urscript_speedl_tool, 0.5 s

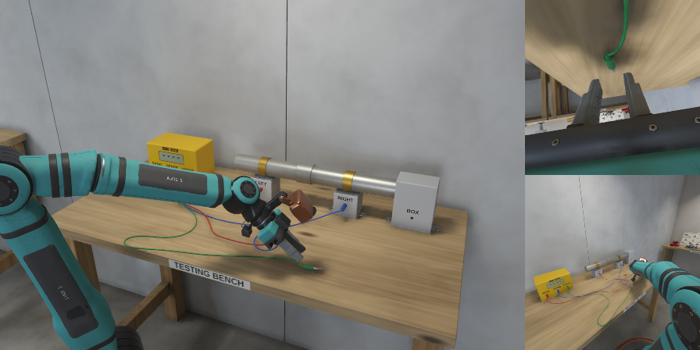R 88 709 1027, 70 70 -18, 24 0 97, 29. Camera 761, -1 42 91, 100 1 0

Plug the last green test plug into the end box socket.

speedl(in_tool([0.026, 0.001, 0.053, 0.01, -0.01, 0.02]), a=5)
rq_move(187)
